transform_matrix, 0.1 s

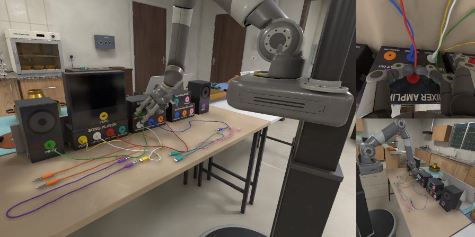R 628 -116 106, 49 -5 -87, 17 99 4, 0, tips 0 -14 158, 30 99 175, 0 7 158, -30 99 175. Base. Camera -7 718 437, 47 -82 -32, -86 -51 4
matrix: -0.854 0.166 0.493 0.628 0.161 0.986 -0.052 -0.116 -0.494 0.035 -0.869 0.106; gripper: 0.000; thumb: 0.000 -0.014 0.158; index: 0.030 0.099 0.175; middle: 0.000 0.007 0.158; ring: -0.030 0.099 0.175
base: 0.000 0.000 0.000

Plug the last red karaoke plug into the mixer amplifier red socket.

matrix: -0.851 0.161 0.499 0.642 0.157 0.986 -0.049 -0.118 -0.500 0.037 -0.865 0.110; thumb: 0.000 0.007 0.143; middle: 0.000 -0.023 0.135
